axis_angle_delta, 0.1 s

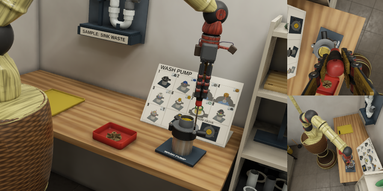R 450 -559 299, 0 0 -100, -97 -24 0, 30. Base. Camera -635 -738 666, 88 32 -36, 38 -92 11

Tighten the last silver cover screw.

position: 0.0 -0.1 -0.6; rotation: 0.00 0.01 -1.00 11.0; gripper: 2.1
base: 0.0 0.0 0.0
